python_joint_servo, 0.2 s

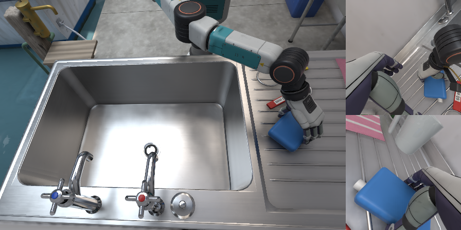R joints 103 -17 -90 37 86 -56 12, 655 261 297, 0 0 -100, 71 71 0, 87, tips 14 -4 122, 21 101 120, 4 96 123, -12 97 119, -28 94 102. L joints 112 56 -63 87 83 -94 18, 586 316 520, 0 0 -100, -98 20 0, 93, tips 15 10 122, 21 -103 119, 4 -105 123, -13 -106 119, -28 -102 98. Torso joints 270. Camera 946 -63 886, -49 -9 -87, -4 100 -8
right.servo_j([1.801, -0.304, -1.569, 0.649, 1.508, -0.981, 0.201])
right.gripper.move(0.087)
right.move_thumb(0.014, -0.004, 0.122)
right.move_index(0.021, 0.101, 0.120)
right.move_middle(0.004, 0.096, 0.123)
right.move_ring(-0.012, 0.097, 0.119)
right.move_little(-0.028, 0.094, 0.102)
left.servo_j([1.960, 0.983, -1.091, 1.515, 1.455, -1.645, 0.316])
left.gripper.move(0.093)
left.move_thumb(0.015, 0.010, 0.122)
left.move_index(0.021, -0.103, 0.119)
left.move_middle(0.004, -0.105, 0.123)
left.move_ring(-0.013, -0.106, 0.119)
left.move_little(-0.028, -0.102, 0.098)
torso.move(0.270)

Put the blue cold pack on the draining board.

right.servo_j([1.797, -0.303, -1.571, 0.651, 1.507, -0.979, 0.204])
right.gripper.move(0.089)
right.move_thumb(0.014, -0.005, 0.122)
right.move_index(0.021, 0.102, 0.120)
right.move_middle(0.004, 0.097, 0.123)
right.move_ring(-0.012, 0.097, 0.120)
right.move_little(-0.028, 0.095, 0.101)
left.servo_j([1.960, 0.982, -1.091, 1.513, 1.455, -1.645, 0.315])
